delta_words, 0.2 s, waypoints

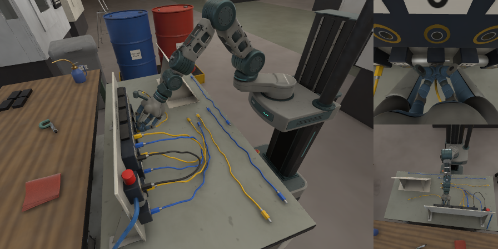R -243 534 630, -63 75 -21, 27 47 84, 1, tips 0 -6 158, 10 0 159, 0 14 160, -14 0 160. Base. Camera 632, -4 65 76, 100 6 0

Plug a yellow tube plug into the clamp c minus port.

R up 2 tipnear 1 tipleft 5 close 1t500528481i459500467m500457466r544500466 B500500500
